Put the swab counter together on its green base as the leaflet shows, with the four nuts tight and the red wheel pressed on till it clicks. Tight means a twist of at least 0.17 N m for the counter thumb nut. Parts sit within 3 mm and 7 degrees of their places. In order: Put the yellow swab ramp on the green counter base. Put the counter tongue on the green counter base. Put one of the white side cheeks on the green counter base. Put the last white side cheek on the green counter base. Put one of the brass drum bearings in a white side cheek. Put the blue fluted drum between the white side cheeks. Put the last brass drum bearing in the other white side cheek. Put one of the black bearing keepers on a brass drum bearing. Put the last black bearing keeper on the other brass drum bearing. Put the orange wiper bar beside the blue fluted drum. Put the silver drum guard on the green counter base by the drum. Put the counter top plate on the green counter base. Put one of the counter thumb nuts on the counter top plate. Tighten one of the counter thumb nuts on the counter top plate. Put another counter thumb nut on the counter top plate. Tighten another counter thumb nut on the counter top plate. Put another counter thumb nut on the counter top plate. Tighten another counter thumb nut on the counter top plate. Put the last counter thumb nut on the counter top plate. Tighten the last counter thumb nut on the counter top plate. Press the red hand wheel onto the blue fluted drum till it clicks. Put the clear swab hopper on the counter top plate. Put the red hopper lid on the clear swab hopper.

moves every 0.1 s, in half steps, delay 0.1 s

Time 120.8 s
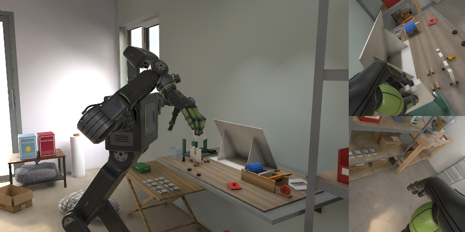C508 R510548495500600500584500446096t515488623i521606624m504606625r487607622l472604602e445538458 L541598747496599488432506573000t522465625i528446626m505457618r490456556l478458551e476542724

Lm501494504
Li494519491m501495503
Lt499474488
L499498497500500500500
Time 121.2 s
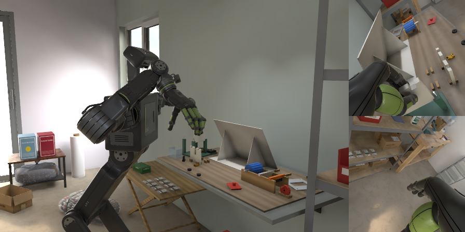C508 R510548495500600500584500446096t515488623i521606624m504606625r487607622l472604602e445538458 L541599747496599488433506574000t522463624i517444626m505455620r490456556l478458551e476542724

hold
hold
Lt497474488i502521490m500496503
hold
hold
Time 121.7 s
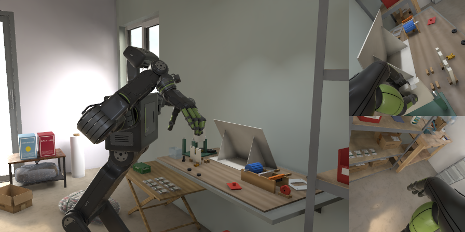C508 R510548495500600500584500446096t515488623i521606624m504606625r487607622l472604602e445538458 L541599747496599488433506574000t522463624i523444626m505455620r490456556l478458551e476542724

L499496497i494519491
Li493517493
hold
L499500497i491519491
L498508499501502498500
L498520499499502496500
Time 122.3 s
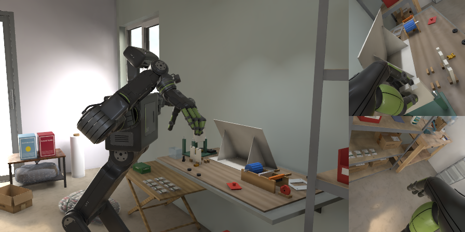C508 R510548495500600500584500446096t515488623i521606624m504606625r487607622l472604602e445538458 L541600747496599488432506573000t522463624i528445626m505453622r490456556l478458551e476542724

L498534499499502497500
L498546499
L501550498
L501548498
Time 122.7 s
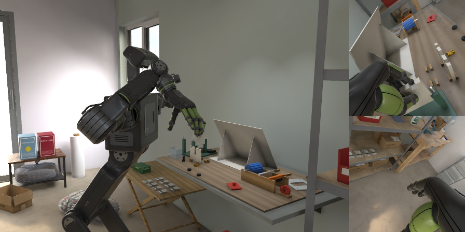C508 R510548495500600500584500446096t515488623i521606624m504606625r487607622l472604602e445538458 L540607747498599488433507574000t523463624i529445626m505452622r490456556l478458551e477543723

L500548500t498473488i490520491
L498546499
L499540497t498474488i491522490
L501528498i493523488
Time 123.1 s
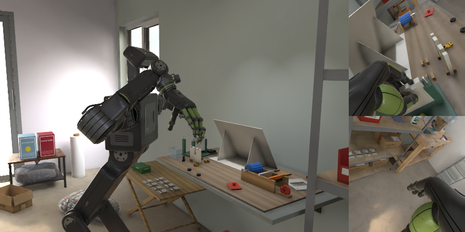C508 R510548495500600500584500446096t515488623i521606624m504606625r487607622l472604602e445538458 L540618747497599488433507574000t522462624i526444626m505452623r490456556l478458551e482545723

L503514499
hold
hold
Lt499480492i497519492
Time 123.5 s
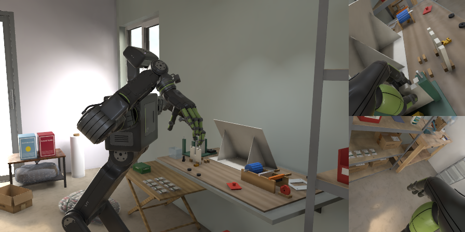C508 R510548495500600500584500446096t515488623i521606624m504606625r487607622l472604602e445538458 L540622747498599488434507575000t522462624i523443626m505452622r490456556l478458551e485546723

Lt500492497i499508497
Lt500501500i500499500m500499500
Lt500503500i500497500m500497500
Lt500504500i500495500m500494501
Lt496507500i500493499m500487502r500500503l500501501
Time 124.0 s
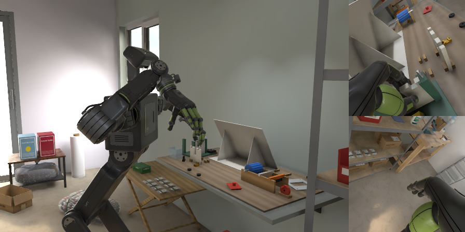C508 R510548495500600500584500446096t515488623i521606624m504606625r487607622l472604602e445538458 L540622747497599488434507575004t522465624i523441626m505450622r490456556l478458551e485546723

Lt495506500i501495499m501485502r500502506l501502505
Lt495503500i501498499m501488502r500504505l500502504
L499496497t497500500i501501500m501496501r500502506l501502506
L498486499t498499500m500501501r500500504
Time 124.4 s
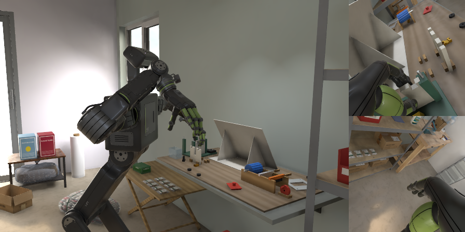C508 R510548495500600500584500446096t515488623i521606624m504606625r487607622l472604602e445538458 L540622747497599488434507575020t517470624i524436625m506435625r490459561l478460555e485546722

L500470500r500500505l501501504
L498448499
L497434497t499500500
L497438497
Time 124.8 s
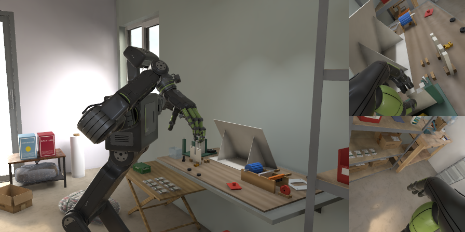C508 R510548495500600500584500446096t515488623i521606624m504606625r487607622l472604602e445538458 L540614747497599488434507574018t516470624i524437625m506437625r490460566l479461559e482545723

L499452497
L501472498
hold
hold
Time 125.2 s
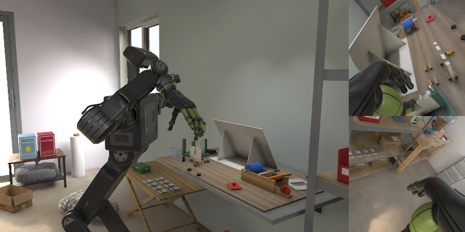C508 R510548495500600500584500446096t515488623i521606624m504606625r487607622l472604602e445538458 L540606747498599488433507574018t515470624i524437625m506437625r490460567l479461559e477543723

hold
L505496481502490501500
L510490461504480501500
L516484438503466503500
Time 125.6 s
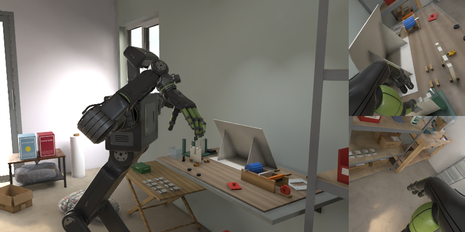C508 R510548495500600500584500446096t515488623i521606624m504606625r487607622l472604602e445538458 L541606745498599489430506571018t515470624i524437625m506437625r490460567l479461559e475543724

L521482418503456503500
L526480405505450504500
L530480400507446505500
L528482406506448502500
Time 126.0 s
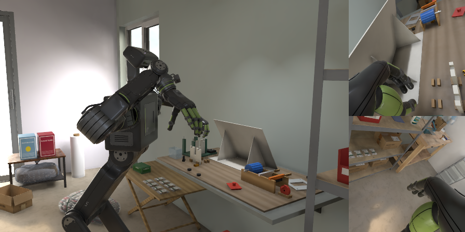C508 R509548495500600500584500446096t515488623i521606624m504606625r487607622l472604602e445538458 L546602728499600492411502545018t515470624i524437625m506437625r490460567l479461559e460536723

L524482415504452501500
L523484425504456501500
L520488439504464501500
L516492449502470501500
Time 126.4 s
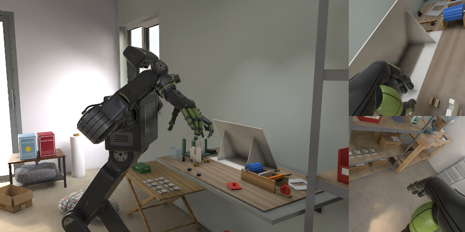C508 R509548495500600500584500446096t515488623i521606624m504606625r487607622l472604602e445538458 L552599711500600496401501513018t515470624i524437625m506437625r490460567l479461559e459521720

L515492452502474501500e538448484
L513492452501474503500e525482494
L518488445501468503500e517526512
L523486432504460501500e528556523
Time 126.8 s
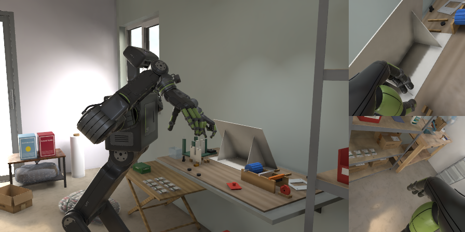C508 R510548494500600500584500446096t515488623i521606624m504606625r487607622l472604602e445538458 L555597700499600498400499495018t515470624i524437625m506437625r490460567l479461559e466510716

L524482439505462498500
L517486457504472499500
L508492477502484501500
L502498490
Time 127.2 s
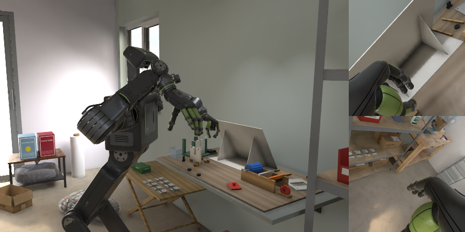C508 R510548494500600500584500446096t515488623i521606624m504606625r487607622l472604602e445538458 L559594688500600500404500472018t515470624i524437625m506437625r490460567l479461559e473521720

hold
hold
L500498500
hold
B500499502
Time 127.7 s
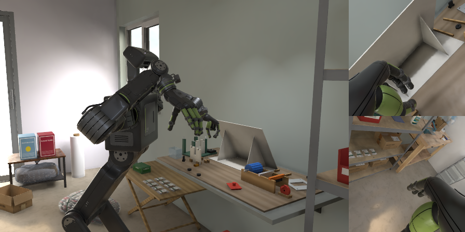C508 R510548495500600500584500446096t515488623i521606624m504606625r487607622l472604602e445538458 L559594688500600500404500470018t515470624i524437625m506437625r490460567l479461559e474522721

B503497513
B507492531
B512488548
B515485558
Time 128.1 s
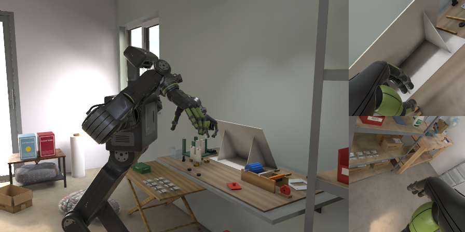C508 R514548496501600500586500449096t515488623i521606624m504606625r487607622l472604602e452538457 L556594691500600500406500466018t515470624i524437625m506437625r490460567l479461559e470522720

B515485560
B514486557
B511489546
B507493530
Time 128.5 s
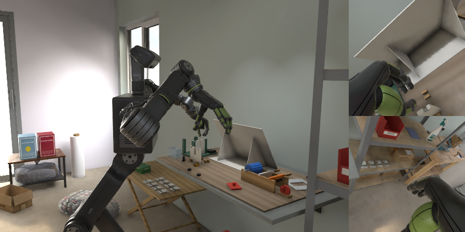C508 R536548500500600501594500465096t515488623i521606624m504606625r487607622l472604602e480538452 L543594700500600500413500451018t515470624i524437625m506437625r490460567l479461559e453522714

hold
hold
hold
hold
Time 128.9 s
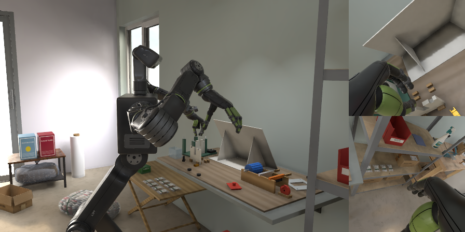C508 R542548503500600500595500470096t515488623i521606624m504606625r487607622l472604602e489538451 L538594703500600500416500446018t515470624i524437625m506437625r490460567l479461559e448522712

hold
hold
L503498499t500503500i500497500m500497500
hold
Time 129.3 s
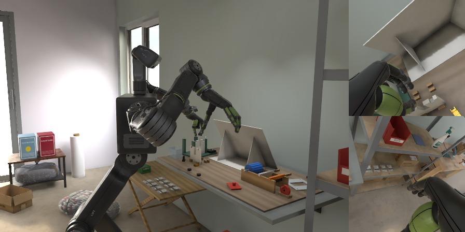C508 R541548503500600500595500470096t515488623i521606624m504606625r487607622l472604602e489538452 L538594703500600500416500446018t515470624i524437625m506437625r490460567l479461559e448522712

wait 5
L500500500
hold
hold
hold
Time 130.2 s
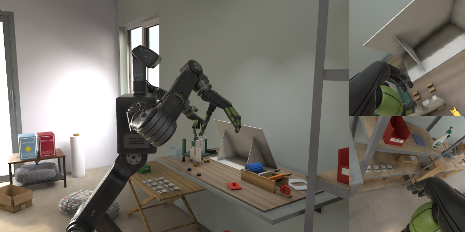C508 R541548503500600500595500470096t515488623i521606624m504606625r487607622l472604602e489538452 L538594703500600500416500446024t515472624i524434625m506434625r490460567l479461559e448522712

L501518498
L501540498
L501558498500502500500
L501566498
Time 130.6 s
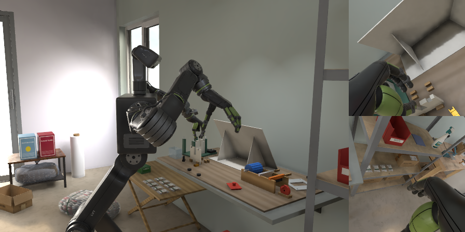C508 R541548503500600500595500470096t515488623i521606624m504606625r487607622l472604602e489538451 L538600703500600500416500447024t515472624i524434625m506434625r490460567l479461559e449523713

L501566496500502500500
L501562496
L501554498
L500546500
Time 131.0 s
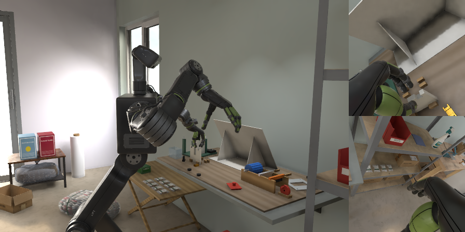C508 R541548503500600500595500470096t515488623i521606624m504606625r487607622l472604602e489538452 L538614702499600500415499448024t515472624i524434625m506434625r490460567l479461559e454529715

L500534500
L498524499
hold
L500502500
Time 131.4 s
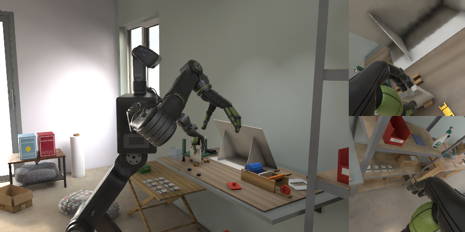C508 R541548503500600500595500470096t515488623i521606624m504606625r487607622l472604602e489538452 L538621702499600499415499448024t515472624i524434625m506434625r490460567l479461559e457533716

hold
Lt500495500i500505500m500505500
hold
Li500506500m500505500
Lt500496500i500506500m500505500
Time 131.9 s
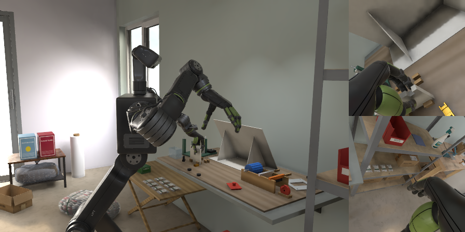C508 R541548503500600500595500470096t515488623i521606624m504606625r487607622l472604602e489538452 L538621702500600500415499448016t515469624i524438626m506438625r490460567l479461559e457534716

Li500506500m500505500
Lt500497501i500506500m500505500
Lt500496501i500506500m500505500
Lt500501500i500501500m500506500
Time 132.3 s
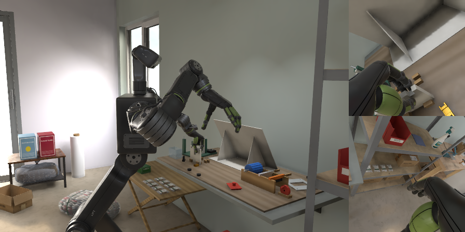C508 R541548503500600500595500470096t515488623i521606624m504606625r487607622l472604602e489538452 L538621702500600500415499448008t515467625i524444626m506443626r490460567l479461559e457534716

Lt501493498i499504499m500503499r500500499
Lt502481493i498509496m500506496r500500497l500499498
Lt503471488i497513494m499510493l501500497
Lt503470487i496514494m499512493r500500497l501500497
